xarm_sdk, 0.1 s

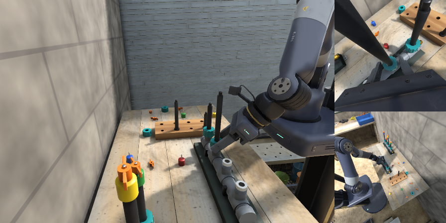R 448 185 97, 59 -31 -75, -46 -89 1, 49. Base. Camera 628 636 401, -7 -92 -39, -99 10 -4
arm.set_servo_cartesian([448.4, 184.8, 97.3, 179.4, -41.8, -27.1])
arm.set_gripper_position(375)
base.move(0.0, 0.0, 0.0)

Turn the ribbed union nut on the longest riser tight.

arm.set_servo_cartesian([447.3, 185.2, 96.8, 180.0, -41.7, -16.0])
